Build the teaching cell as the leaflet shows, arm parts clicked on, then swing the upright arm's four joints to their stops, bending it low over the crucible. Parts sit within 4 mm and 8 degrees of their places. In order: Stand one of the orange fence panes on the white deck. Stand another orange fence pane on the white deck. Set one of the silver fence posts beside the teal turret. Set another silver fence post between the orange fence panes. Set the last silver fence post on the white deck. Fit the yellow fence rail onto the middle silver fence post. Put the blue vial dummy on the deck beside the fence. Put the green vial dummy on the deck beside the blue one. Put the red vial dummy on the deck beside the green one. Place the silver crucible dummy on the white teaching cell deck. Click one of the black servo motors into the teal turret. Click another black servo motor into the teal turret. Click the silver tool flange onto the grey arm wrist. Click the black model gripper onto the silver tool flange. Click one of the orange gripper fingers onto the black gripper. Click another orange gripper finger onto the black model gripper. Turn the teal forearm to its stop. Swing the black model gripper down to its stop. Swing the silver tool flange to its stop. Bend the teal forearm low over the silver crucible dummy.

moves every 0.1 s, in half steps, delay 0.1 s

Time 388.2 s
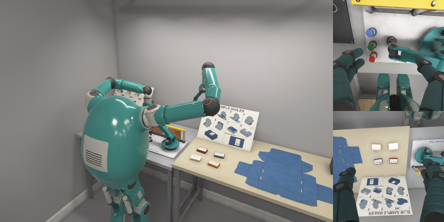C523 R565633581499600499413500549126t500425646i512574647m488574647e559606514 L471695668501600501587500451104t500564645i512443647m488443647e398628684

L499422484t500494500
L494422485
L491432485
L491448485
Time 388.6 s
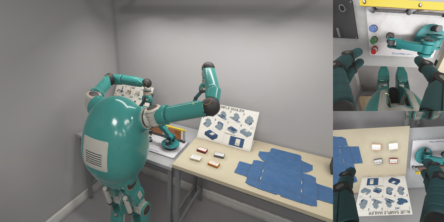C523 R565632581499600499413500549126t500425646i512574647m488574647e559606514 L470677664501600501587500451101t500560645i512442647m488442647e398618682

L493460489
L495468494
L495476494
L498488496
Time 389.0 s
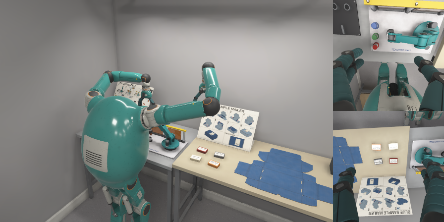C523 R565632581499600499413500549126t500425646i512574647m488574647e559606514 L469670662501600501587500451101t500560645i512442647m488442647e397615682

hold
L500500500
hold
hold
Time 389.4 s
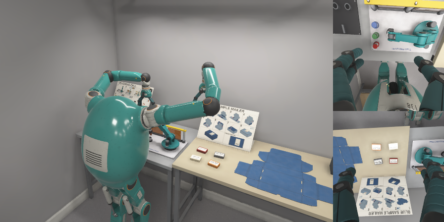C523 R565633581499600499413500549126t500425646i512574647m488574647e559606514 L469669662501600501587500451101t500560645i512442647m488442647e397614681

hold
hold
hold
hold
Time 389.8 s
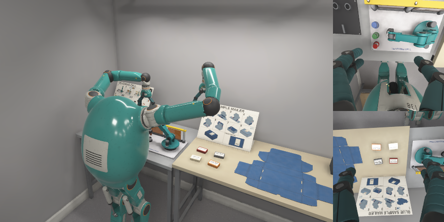C523 R565632581499600499413500549126t500425646i512574647m488574647e559606514 L469669662501600501587500451101t500560645i512442647m488442647e397614681

done
